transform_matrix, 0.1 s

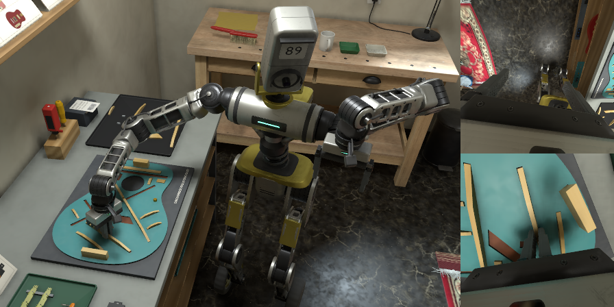R 487 -412 41, 7 -3 -100, 98 -21 7, 7. L 341 265 425, 0 0 -100, 0 -100 0, 110. Base. Camera 1215 310 1181, -72 -29 -64, -39 92 3
right matrix: 0.210 0.975 0.071 0.487 0.978 -0.209 -0.025 -0.412 -0.010 0.074 -0.997 0.041; gripper: 0.007
left matrix: 1.000 0.001 0.000 0.341 0.001 -1.000 0.000 0.265 0.000 0.000 -1.000 0.425; gripper: 0.110
base: 0.000 0.000 0.000

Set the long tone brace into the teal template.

right matrix: 0.210 0.975 0.070 0.487 0.978 -0.209 -0.027 -0.409 -0.011 0.074 -0.997 0.039; gripper: 0.000
left matrix: 1.000 0.001 0.000 0.341 0.001 -1.000 0.000 0.265 0.000 0.000 -1.000 0.424
